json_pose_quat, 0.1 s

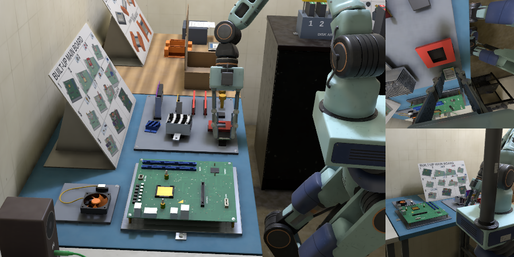R 349 -59 32, -3 47 -88, -100 -7 0, 34. Base. Camera 344 1208 727, 7 -88 -48, -100 -9 3
{"arm": {"position": [0.349, -0.059, 0.032], "rotation": [0.164, -0.708, 0.663, 0.178], "gripper": 0.034}, "base": [0.000, 0.000, 0.000]}

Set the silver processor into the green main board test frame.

{"arm": {"position": [0.349, -0.058, 0.031]}}
